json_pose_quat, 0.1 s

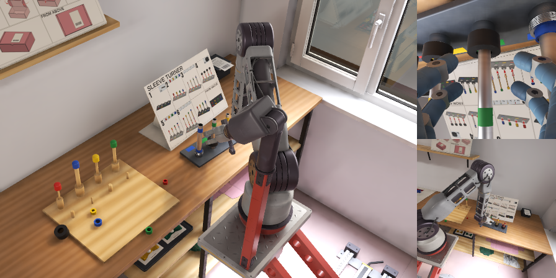R 688 -310 100, 65 -29 -71, 41 91 0, 58, tips 18 -37 147, 18 37 147, -18 36 147, -18 -36 147. Base. Camera -217 962 1425, 45 -61 -65, -77 -64 6
{"arm": {"position": [0.688, -0.310, 0.100], "rotation": [0.375, 0.195, 0.902, -0.081], "gripper": 0.058, "thumb": [0.018, -0.037, 0.147], "index": [0.018, 0.037, 0.147], "middle": [-0.018, 0.036, 0.147], "ring": [-0.018, -0.036, 0.147]}, "base": [0.000, 0.000, 0.000]}

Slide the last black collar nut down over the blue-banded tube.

{"arm": {"position": [0.665, -0.275, 0.131], "rotation": [0.382, 0.146, 0.910, -0.064], "gripper": 0.059, "thumb": [0.018, -0.038, 0.147], "index": [0.018, 0.038, 0.147], "middle": [-0.018, 0.038, 0.147], "ring": [-0.018, -0.038, 0.147]}}
